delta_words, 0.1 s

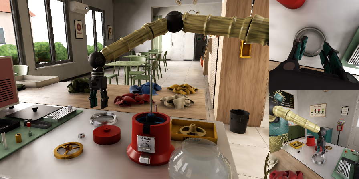R -193 319 988, -1 100 -7, -93 2 38, 52. Base. Camera 415, 0 24 97, 100 2 0

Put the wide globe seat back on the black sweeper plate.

R left 26 down 21 away 26 tipaway 4 cw 2 tipright 1 B500500500
